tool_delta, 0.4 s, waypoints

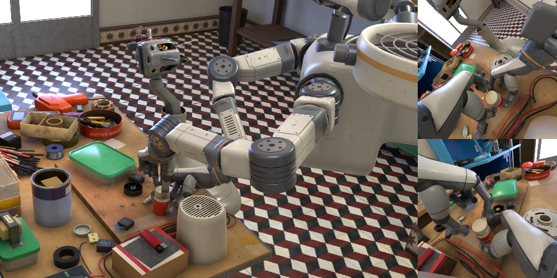R -43 783 1121, -52 60 -61, -75 1 66, 32, tips 15 27 124, 24 74 125, 6 74 125, -10 43 55, -22 42 51. L -49 726 1118, 2 100 -1, 26 -1 -97, 42, tips 15 -18 124, 24 -76 125, 6 -75 125, -10 -40 66, -22 -39 60. Camera 826, 4 47 88, 100 -9 0

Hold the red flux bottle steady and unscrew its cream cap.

R500500500500500500485t503535485i497481495m500483494r500500500l500500500 L500498499501499592499t500500500i500500500m500500500r500500500l500500499
